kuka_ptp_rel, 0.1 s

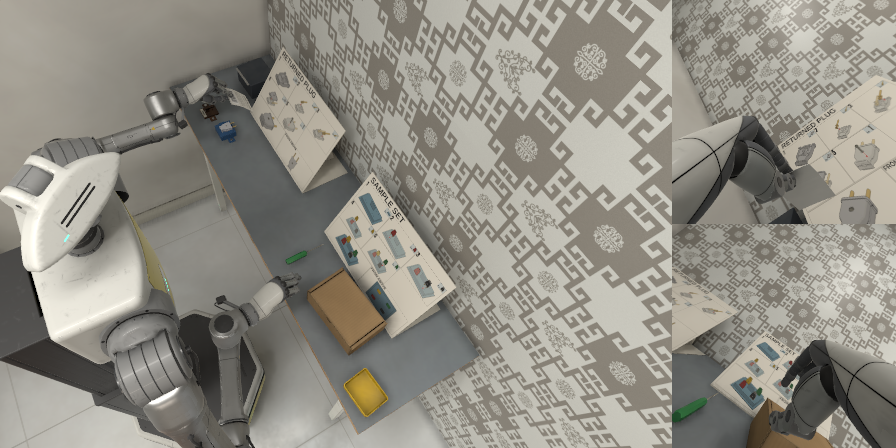R joints 1 36 -70 114 -76 -62 98, 418 -77 141, 72 12 -68, 68 11 73, 23, tips 14 24 134, 16 79 135, 6 47 80, -11 44 71. L joints -20 43 8 98 10 5 35, 524 607 209, 77 4 -64, -64 -4 -77, 0, tips 17 -39 134, 19 -51 134, 7 -48 68, -11 -47 60. Torso joints 912. Base. Camera 214 -489 1386, 29 37 -88, 87 -49 8

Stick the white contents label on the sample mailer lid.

R: PTP_REL {A1 0.02, A2 -0.10, A3 -0.02, A4 -0.02, A5 0.02, A6 -0.03, A7 -0.12}
R: GRIP(22.8)
L: PTP_REL {A1 0.02, A2 0.05, A3 -0.03, A4 -0.15, A5 0.06, A6 0.12, A7 0.02}
L: GRIP(0.3)
SET_base({forward -1.0, left -23.3, turn_left -0.10})
